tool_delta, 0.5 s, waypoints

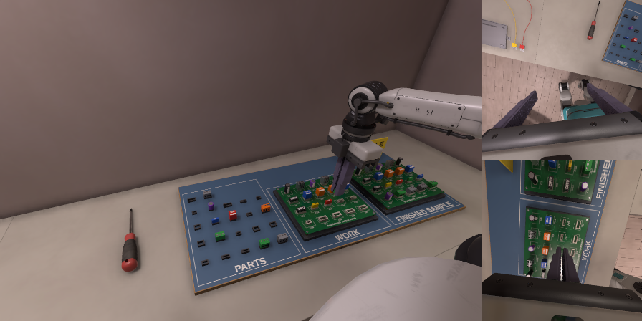R 268 429 486, -1 100 1, 31 1 -95, 5. L -285 131 31, 0 100 0, 74 0 67, 128. Base. Head -42 34. Camera 525, 0 57 82, 100 0 0

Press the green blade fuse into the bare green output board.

R529495504500501500495 L500500500 B500500500 E500500
